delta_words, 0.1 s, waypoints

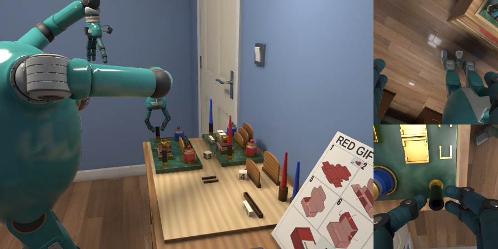R -138 419 1263, 0 100 0, -98 0 -18, 23, tips 0 -21 146, 12 19 146, -12 19 147. L -392 124 1352, 0 100 -1, 62 -1 -78, 126, tips 0 75 145, 12 -74 147, -12 -74 147. Base. Camera 507, -1 31 95, 100 3 0

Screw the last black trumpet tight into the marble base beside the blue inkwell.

R right 0 ccw 39 close 1t500500500i500500500m500500500 L down 1 tipaway 0 B500501500
